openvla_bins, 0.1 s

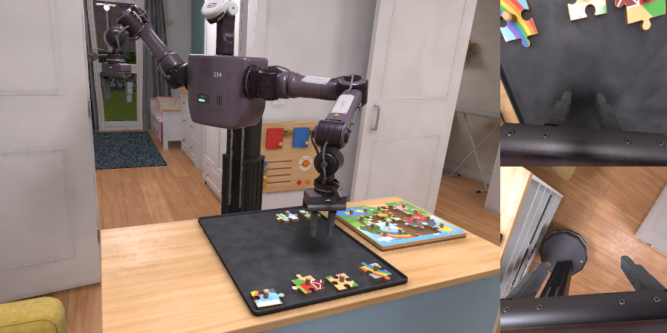R -487 -255 1364, -5 96 28, -84 -19 51, 110. L 202 185 1056, -4 96 29, -99 0 -16, 36. Base. Camera 547, 5 -96 -28

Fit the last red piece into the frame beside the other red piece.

128 128 128 128 128 128 255 121 134 110 127 132 130 83 128 128 128
